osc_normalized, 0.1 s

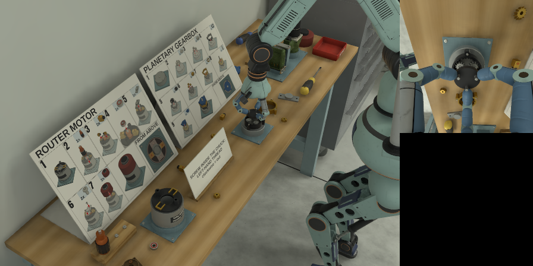R 350 230 76, -1 -1 -100, 88 -47 0, 37, tips 0 -25 133, 23 15 132, -23 15 133. Base. Camera -172 1388 1086, 40 -64 -66, -84 -54 0

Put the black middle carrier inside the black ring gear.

[0.000, -0.001, -0.030, -0.013, -0.001, 0.016, 0.69, 0.000, 0.000, 0.000, -0.007, 0.008, 0.000, 0.000, 0.000, 0.000, 0.000, 0.000, 0.000]
